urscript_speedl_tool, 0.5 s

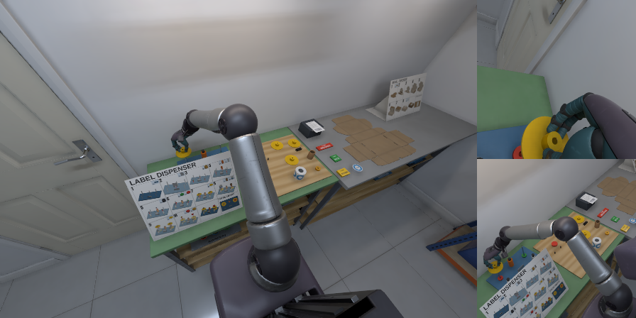R -299 610 611, 0 100 0, -96 0 27, 18, tips 15 29 124, 24 62 125, 6 63 125, -10 43 56, -22 42 51. Base. Camera 763, 0 75 67, 100 0 0

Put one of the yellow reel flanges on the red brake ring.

speedl(in_tool([-0.001, 0.002, 0.103, 0.01, 0.02, 0.00]), a=5)
rq_move(245)
set_thumb([-0.002, 0.001, -0.002])
set_index([0.000, 0.000, 0.000])
set_middle([0.000, 0.000, 0.000])
set_ring([0.000, 0.000, 0.000])
set_little([0.000, 0.000, 0.000])
set_base([0.000, 0.000, 0.000])
